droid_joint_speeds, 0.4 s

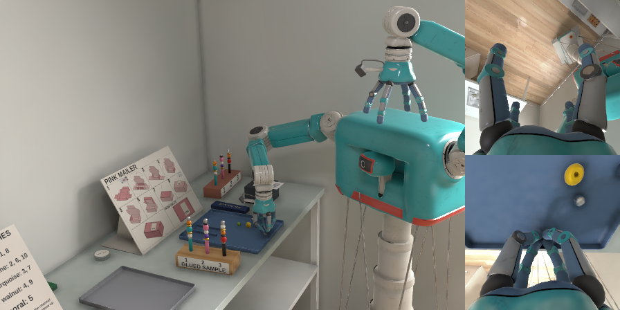R joints 43 67 -58 121 -109 83 75, 360 -302 848, -1 1 -100, -97 24 1, 5, tips 0 -9 123, 9 0 123, 0 9 123, -10 0 123. L joints 150 61 -115 64 -42 116 -45, 402 290 1399, 1 0 -100, 25 -97 1, 126, tips 0 73 123, 73 0 123, 0 -73 123, -73 0 123. Torso joints 462. Base. Camera 1399 1104 1713, -52 -80 -31, -83 55 -4

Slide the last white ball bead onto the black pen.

[0.00, 0.01, 0.00, -0.01, 0.01, 0.00, -0.01, 0.89, 0.000, -0.015, 0.000, 0.015, 0.000, 0.000, 0.000, 0.017, -0.002, -0.016, 0.000, 0.000, 0.00, 0.00, 0.00, 0.00, 0.00, 0.00, 0.00, 0.00, 0.000, 0.000, 0.000, 0.000, 0.000, 0.000, 0.000, 0.000, 0.000, 0.000, 0.000, 0.000, 0.000, 0.000, 0.000, 0.000]
